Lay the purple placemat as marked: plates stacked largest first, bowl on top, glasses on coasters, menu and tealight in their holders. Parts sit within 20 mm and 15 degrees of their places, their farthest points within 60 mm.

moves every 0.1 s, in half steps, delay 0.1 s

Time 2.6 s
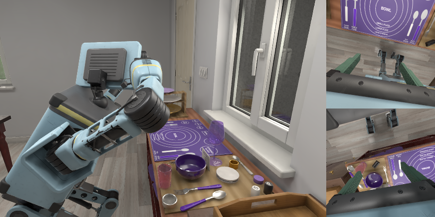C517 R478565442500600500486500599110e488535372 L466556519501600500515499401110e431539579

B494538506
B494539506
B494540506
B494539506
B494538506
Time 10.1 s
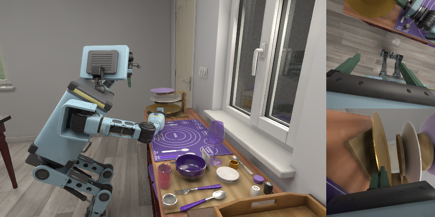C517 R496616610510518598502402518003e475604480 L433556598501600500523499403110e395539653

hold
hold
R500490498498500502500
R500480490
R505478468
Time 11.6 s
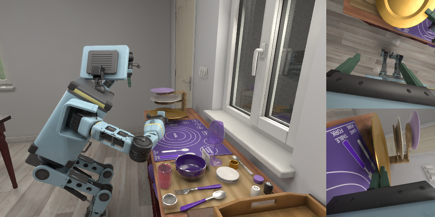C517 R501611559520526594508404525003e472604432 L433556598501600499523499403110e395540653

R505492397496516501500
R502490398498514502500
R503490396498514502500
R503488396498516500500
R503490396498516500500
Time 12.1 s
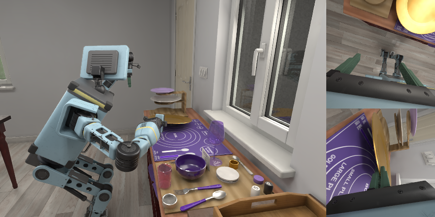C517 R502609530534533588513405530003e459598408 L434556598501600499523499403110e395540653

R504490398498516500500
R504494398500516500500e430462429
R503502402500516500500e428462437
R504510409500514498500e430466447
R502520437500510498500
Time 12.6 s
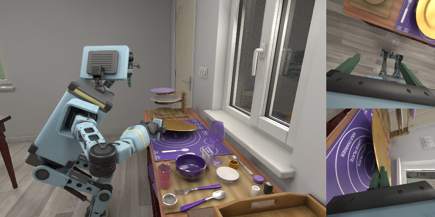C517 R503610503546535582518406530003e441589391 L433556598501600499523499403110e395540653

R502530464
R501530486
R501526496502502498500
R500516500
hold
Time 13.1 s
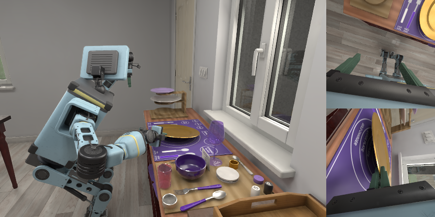C517 R503616499548532581517405527003e437589388 L433556598501600500523499403110e395540653

hold
hold
R500500500500500500500
hold
hold
hold
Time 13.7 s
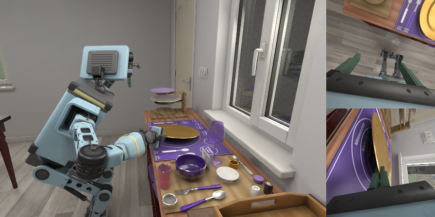C517 R503616498548532581517405527003e437589388 L433556598501600500523499403110e395540653

R502502500495500503510
R502506500488502506513
R502508500483502511500
R500508500479500514506
R500510500472500516500
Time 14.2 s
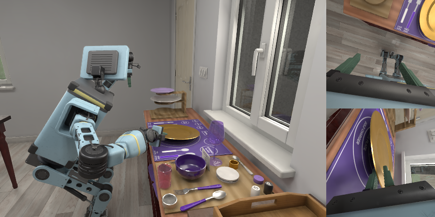C517 R504617498547543577523410536022e439589390 L433556598501600500523499403110e395540653

R498510498469500518506
R500510498469500518500
R499510496472500516500
R494512490479500512500
R489514485486500509500
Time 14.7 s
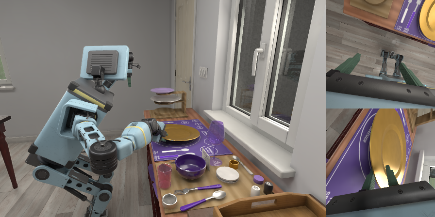C517 R503620498538568563535427558029e447588394 L433556598501600500523499403110e395540653

R486512479490500506500
R487506477495500503500
R487492477
R488482481
R492486488
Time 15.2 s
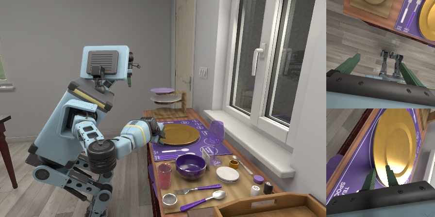C517 R500621492535573558538432563029e443586391 L433556598501600500523499403110e395540653

hold
hold
hold
R500490508
R502480519502496500500
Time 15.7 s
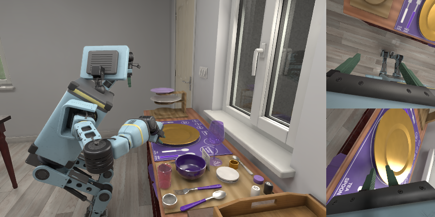C517 R499619491535573558538432563029e443585391 L433556598501600500523499403110e395540653

R506472546506490501500
R509468572510486502500e554502541
R510466592512482501500
R512466603515478499503
R511468609515478499500
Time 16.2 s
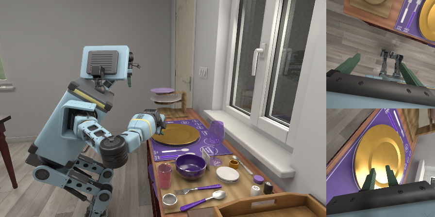C517 R501611512525568569529426561031e457587403 L433556598501600500523499403110e395540653

R513466609517480498500
R513466609517480498500e555506574
R511468607517480498500
R511468607517480496500
R511468607520482494500
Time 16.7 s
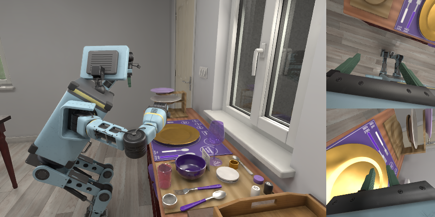C517 R504601542511556582516417554032e472590426 L433556598501600500523499403110e395540653

R511466607522482495500
R511466605520484494500
R513468607520484494500
R511470607520486494500
R511474609520488494500
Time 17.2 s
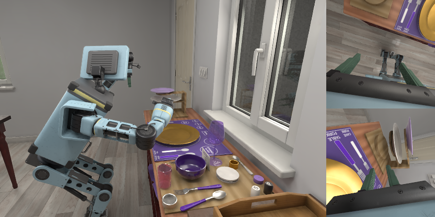C517 R506592571499539592505408539032e479595452 L433556598501600500523499403110e395540653

R509478607518488494500
R506486602515490495500
R503494595511494496500
R502502572507498497500
R500504547
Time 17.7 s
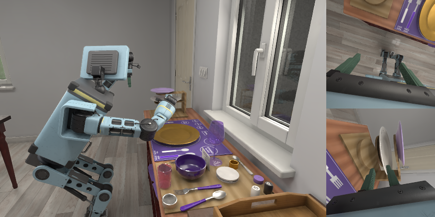C517 R507589597492527596499404527032e478597479 L433556598501600500523499403110e395540653

R502504521
hold
hold
hold
R499504514
R498508528502500500497
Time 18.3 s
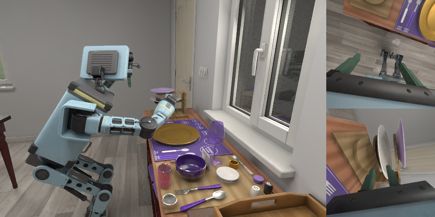C517 R507590600493527596499404527032e477597482 L433556598501600500523499403110e395540653

R497510540
R498512547
R497510549
R498510547500500500497
R500510539
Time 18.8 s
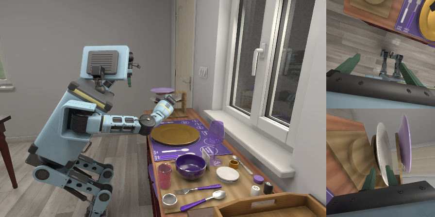C517 R506593612493526596499404526025e472596495 L433556598501600500523499403110e395540653

R499508531
R498504516
hold
hold
R500500500500500500474
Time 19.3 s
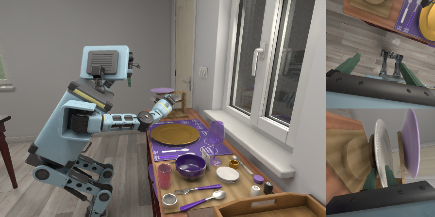C517 R506594617492526596499404526026e470595500 L433556598501600500523499403110e395540653

hold
hold
hold
R500498500
hold
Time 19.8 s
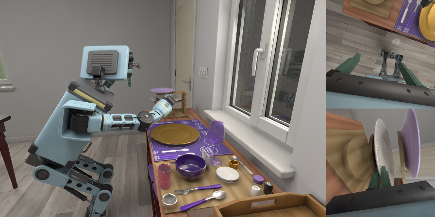C517 R506594618492527596500404527007e470594500 L433556598501600500523499403110e395540653

hold
R501484496503500497500
R503472488503500495500
R504472462
R508480436
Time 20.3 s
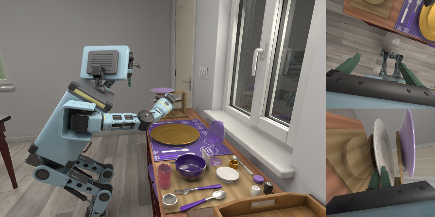C517 R507591614493529596497404529007e473593496 L433556598501600499523499403110e395540653

R513488413
R514490399e525526397
R514494392e518526393
R511496394e510526398
R511500394506502501500
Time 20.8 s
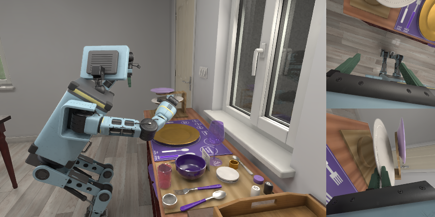C517 R511591587493528596497404528007e479598470 L434556598501600499523499403110e395540653

R511500394504504501500
R510498392504504501500
R508500391504504501500
R507504395504506501500
R507508395504508501500
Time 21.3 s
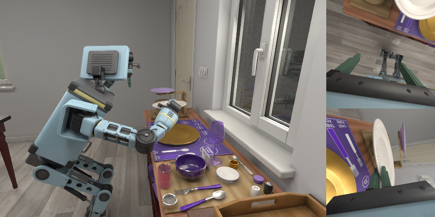C517 R514593558497531595499405531007e476602444 L434556598501600499523499403110e395540653

R505512393502510500500
R503514394502512500500
R501518396502514500500e453506406
R497522395500516500500
R494530396500518502500
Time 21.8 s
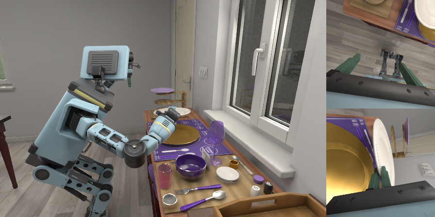C517 R515599529508535593503406535007e465603419 L434556598501600499523499403110e395540653

R494534400500520500500
R492540406500520498500
R493544412500518498500
R494546437502512500500
R498542463504508501500
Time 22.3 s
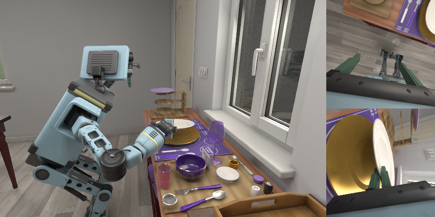C517 R513612505524538589509408537007e449602399 L433556598501600500523499403110e395540653

R499536485
R498526498
R498512502
R500502502505500497500
hold
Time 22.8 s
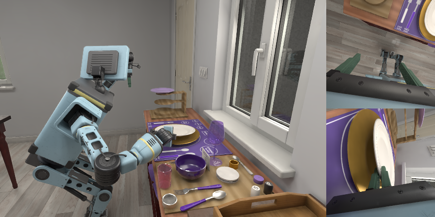C517 R513618503525538589510407536006e446604398 L433556598501600500523499403110e395540653

R500498500504500499500
hold
hold
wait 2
R500494502
R500494502505500497500
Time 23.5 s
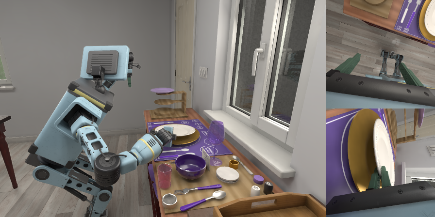C517 R513618503525537589510407536006e446604398 L434556598501600500523499403110e395540653

hold
hold
hold
R500498502498500502510
R500498502493500503500
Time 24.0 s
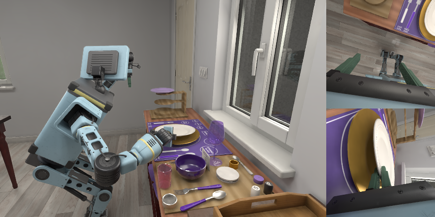C517 R513618503525538589510407536006e447603398 L434556598501600500523499403110e395540653

R498500502489500504500e512482503
R498502500480500506507
R498502500471500510500
R500502498469502511505
R501502496469502510500
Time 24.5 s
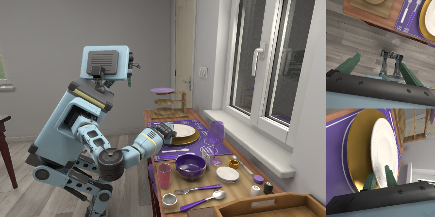C517 R513618503522555580515417553030e452598401 L433556598501600500523499403110e395540653

R499502494474500508500
R495500485480500506500
R491498475489500504500
R489494469494500501500
R491490467496500501500
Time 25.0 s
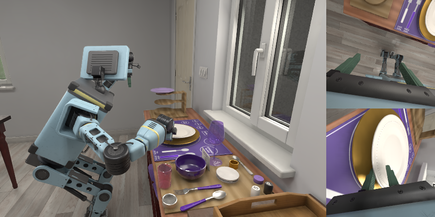C517 R512619499519570569520429567030e454595401 L433556598501600500523499403110e395540653

R492482470
R493478476
R495486487
hold
hold
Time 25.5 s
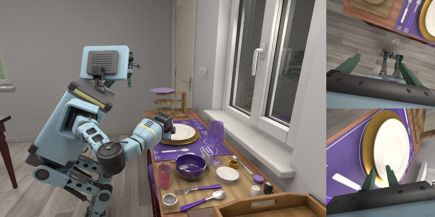C517 R510615493519571568520430568030e451592398 L433556598501600500523499403110e395540653

R500502500
hold
hold
hold
R500502498
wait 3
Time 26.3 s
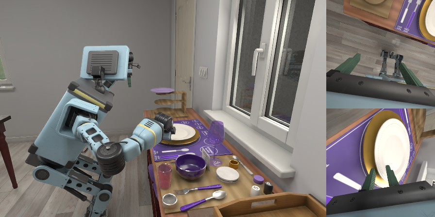C517 R510615493519571568520430568030e451593398 L433556598501600500523499403110e395540653

R496492518502498498500
R494482538504498499500
R491472559508498500500
R489464577511496498500e535502535
R486458591513494497500e542498542
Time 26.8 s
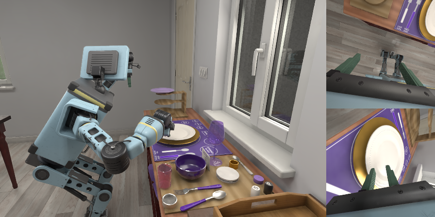C517 R508610505518567572518426565030e456593404 L433556598501600500523499403110e395540653

R483454595515494497500e544506551
R483456597515494497500e545510557
R485454597515496497500e544502559
R485454597515496497500e542498561
R485454595515494497500
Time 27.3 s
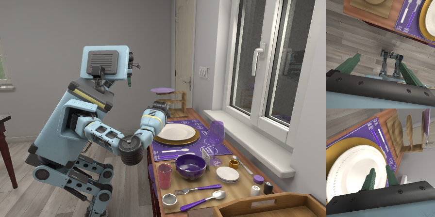C517 R503597531515556581513417555030e468594419 L433556598501600500523499403110e395540653

R485454595515494497500
R485454597515496497500
R483456597517496498500
R483456595517496496500
R485456593515496495500
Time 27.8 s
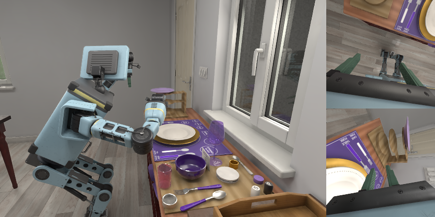C517 R499585558513544589509410543030e477594440 L433556598501600500523499403110e395540653

R485454593515496497500e519484578
R485456597515496497500
R486460597513496495503
R488462598513498495500
R491468596513498497500
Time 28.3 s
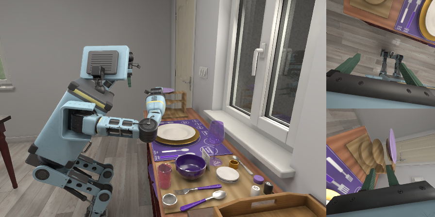C517 R495573585510531594504405531033e481590463 L433556598501600500523499403110e395540653

R493480595511498498500
R497490587509500498500
R500498564504500499500
R503502542
R504502519
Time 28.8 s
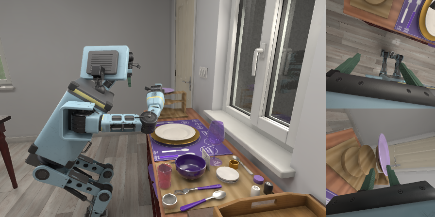C517 R493571605509526596503403526033e478588482 L433556598501600500523499403110e395540653

hold
hold
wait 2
R502504517502500500497
R505510534502500500495
R506514546
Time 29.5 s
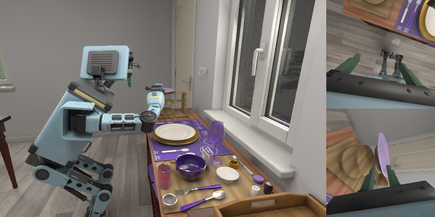C517 R494571608509525596503403525027e477588486 L433556598501600500523499403110e395540653

R507512551
R506510546
R505508534
R502504519
hold
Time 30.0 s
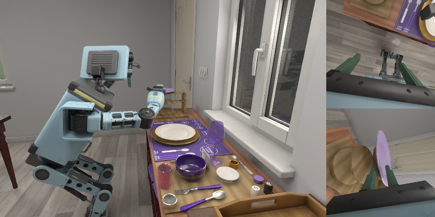C517 R495574619509525596503403525028e474587496 L433556598501600500523499403110e395540653

hold
R500500498500500500472
hold
hold
hold
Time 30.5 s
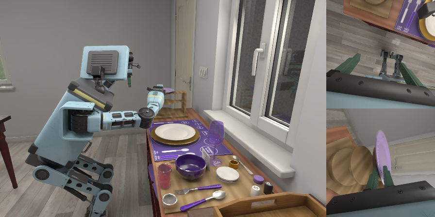C517 R495574619509525596503403525005e474587495 L433556598501600500523499403110e395540653

hold
hold
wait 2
R502498500
hold
hold
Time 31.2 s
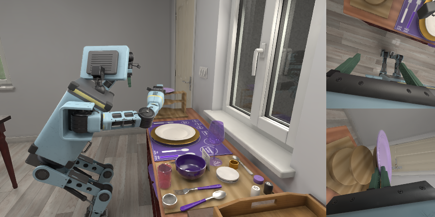C517 R495574619509526596503403525004e474587496 L433556598501600500523499403110e395540653

hold
R501484496504500501500
R503472488
R504472462
R508484434504502499500
R514492411
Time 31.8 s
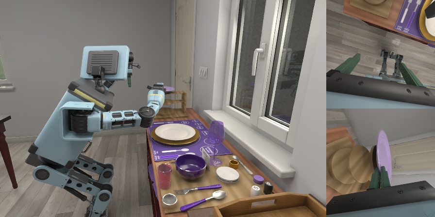C517 R496570614509525596503403525004e476586488 L433556598501600499523499403110e395540653

R514498399
R514502390
R514506390502502500500
R514510392500504500500
R513512394500504500500
